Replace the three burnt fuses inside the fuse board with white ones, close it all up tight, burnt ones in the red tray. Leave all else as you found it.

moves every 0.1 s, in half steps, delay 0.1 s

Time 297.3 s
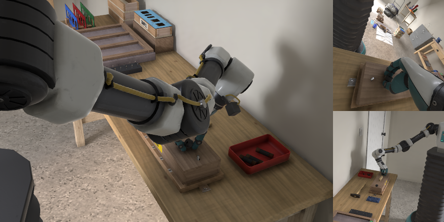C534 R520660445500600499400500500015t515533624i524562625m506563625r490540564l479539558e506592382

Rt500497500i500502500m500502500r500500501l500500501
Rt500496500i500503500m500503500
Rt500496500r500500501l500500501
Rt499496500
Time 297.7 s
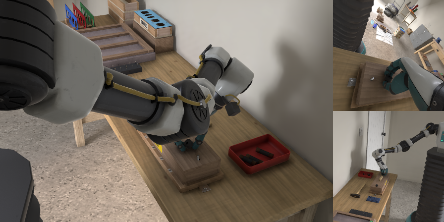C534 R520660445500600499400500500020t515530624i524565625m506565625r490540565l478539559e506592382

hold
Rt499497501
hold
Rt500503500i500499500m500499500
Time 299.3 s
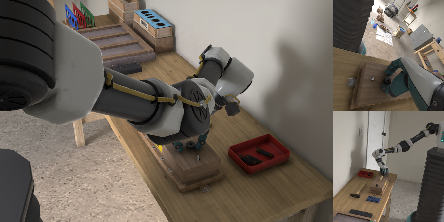C534 R520660445500600499400500500036t515520624i524570625m506572625r490540566l478539559e506592382

Rt500498500
Rt500502499
Rt500513498i499496499m500495499r500500499l500500499
Rt501524495i499490498m500489497r500500497l501500497
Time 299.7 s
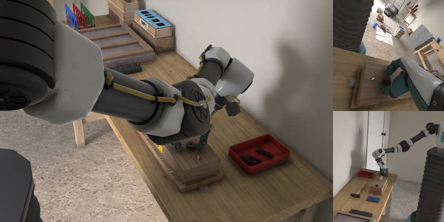C534 R520660445500600499400500500035t516522623i524571625m506573625r490540565l478539559e506592382

Rt502531490i498485496m500485495
Rt499491502i501505501m500503501r500500502l500500502
Rt498484503i501510502m500505502r500500502l500500502
Rt498482503i501511502m500505502
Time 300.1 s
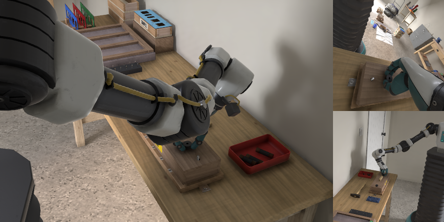C534 R520660445500600499400500500027t515527623i523568624m506570624r491540565l479539559e506592382

Rt500493501m500502501r500500501l500500501
R498494496t500499501m500501501
R498490496t500502500
Rt500502500i500499500
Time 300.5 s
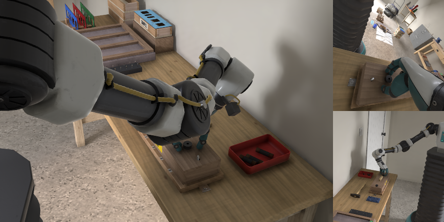C534 R520659445500600499400500500038t515520625i524575625m506573626r491540566l479539560e507592381

R498492498i500498500m500499500
Ri500498500
hold
Ri500499500
R496496498
R494496500
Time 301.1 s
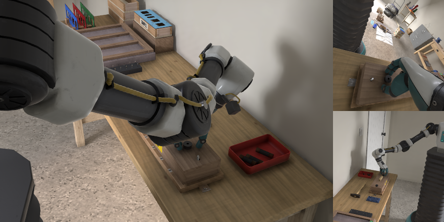C534 R520659445500600499400500500036t515521625i524572625m506572626r491540566l479539560e507592382

R494498502502502502500
R494498504
R494498502
R494498500
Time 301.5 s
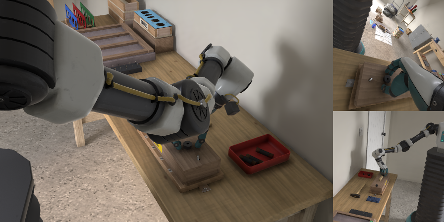C534 R519659446499600500400499501036t515521625i524572625m506572626r491540566l479539560e506591383

hold
hold
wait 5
Rt500505500i500495500m500494500
hold
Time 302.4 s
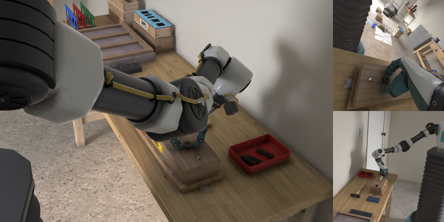C534 R519660446499600500400499501033t515522625i524571625m506570626r491540566l479539560e506591383

Rt500505500i500495500m500494500
Rt500505500i500495500m500496500
Rt500505500i500496500
Rt501512497i499494498m500493497r500500499l500500499
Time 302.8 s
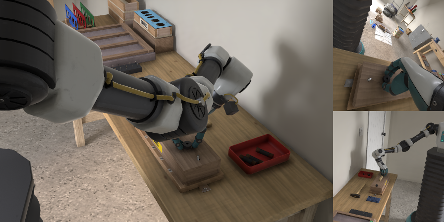C534 R519660446499600500400499501021t515528625i524564626m506564626r491540566l479539560e506591383

Rt502522493i498489497m500488495r500500497l501500497
Rt502519494i499491497m500490496
Ri499490497r500500497l501501497
Rt500511497i499493498m499495498r500500497l501500498
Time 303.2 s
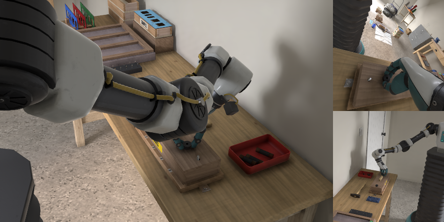C534 R519660446499600500400499501016t516531624i524563625m507561625r491540563l479540557e506591383

R498492496t500508498i499496499m499496499l500500498
R496486496t500507498i499497499m500497499r499500497l500500498
R498478492t500506498m500498499l500500498
R501472488t500505498m500498499r500501498l500501498
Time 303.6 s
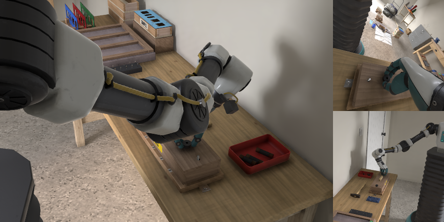C534 R519658446499600500400499501018t515530624i523564625m506562625r490540560l479540554e507592381

R509472480t500505499
R514478469t500508498i500496499m500497499l500501499
R518486459t500511497i500494498m500495498r499501499l500501499
R520492455r499501498
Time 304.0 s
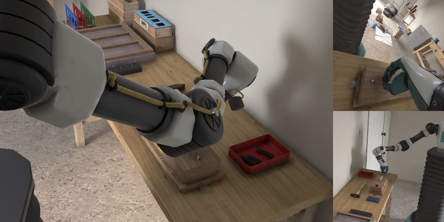C534 R522654439500600500400500501017t515530624i524563625m506562625r490541558l478541552e513593373

R516494459l500501499
R511494471i499495499r500501499
R505494482r500501499l500500499
Rr500501499
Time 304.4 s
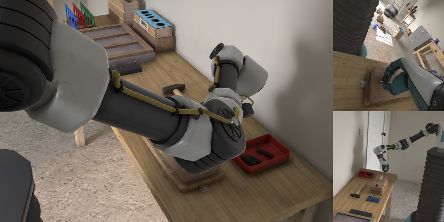C534 R525653434500600500400500501017t515530624i524563625m506562625r490542556l478542551e519592366

hold
Rt501509498m500496499r500501499
Rt501508498
Ri499495499
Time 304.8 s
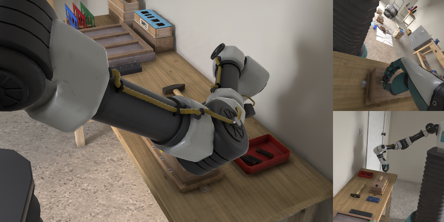C534 R525653434499600500400499501017t515530624i524563625m507562625r490543556l478542551e519592366

Ri499496499
R500498498t500507499m500497499
R500498500t500506499r500500501
Rt500506499i499497499m500498499l501500501
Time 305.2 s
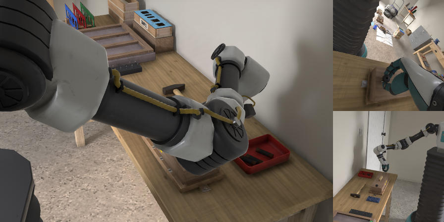C534 R525653434499600500400499501018t515530624i524563625m507562625r490543556l478542551e519592366

Rt500505499r500499502
Rt500504499i500498500m500499500r500499502l501499502
Rr500499502l500499502
R498500498500498498500i500498499r500499502l500499502
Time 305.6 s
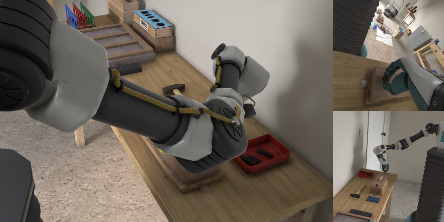C534 R525653434499600500400499501018t515529624i524564626m507562626r490542558l479541553e519592366

R498504500t500503499
R498506500t500502499r500500502l501500502
R498506500t500504499r500500502
R498506498t501506499i499497500m499497499r500500501
